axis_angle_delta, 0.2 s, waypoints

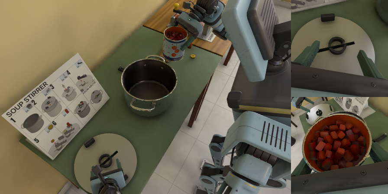R 478 -108 294, 36 73 -58, 90 -44 0, 101. L 514 459 85, 56 -57 -60, -71 -70 0, 85. Base. Camera 254 633 906, 27 -53 -80, -89 -45 0

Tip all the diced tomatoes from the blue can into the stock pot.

right position: 2.3 3.8 -0.3; rotation: 0.29 -0.96 -0.05 0.5; gripper: 9.3
left position: -0.1 0.0 0.0; rotation: -0.20 -0.54 -0.82 0.2
base: 0.0 0.0 0.0
